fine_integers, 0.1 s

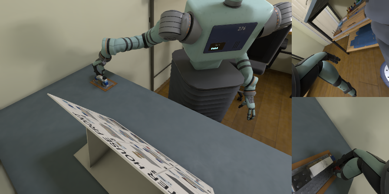R -30 -613 827, 0 0 -100, -49 -87 0, 8, tips 12 28 104, 20 48 105, 6 50 105. L 174 250 571, -1 0 -100, -100 0 1, 81, tips 13 10 103, 18 -89 104, 3 -90 105. Base. Camera 692 -418 1286, -73 6 -68, 12 99 -4
-3047,-61271,82736,30373,-7885,70,817,1192,2791,10411,1986,4763,10534,613,4972,10512,17370,25039,57057,22184,-22202,-84,8060,1272,1032,10332,1782,-8903,10426,346,-8952,10525,0,0,0

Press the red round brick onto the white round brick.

-3029,-61276,82729,30387,-7856,85,0,1309,4166,9929,1836,4059,10281,550,4261,10205,17377,25046,57052,22178,-22196,-108,8060,1272,1032,10332,1782,-8903,10426,346,-8952,10525,0,-1,1
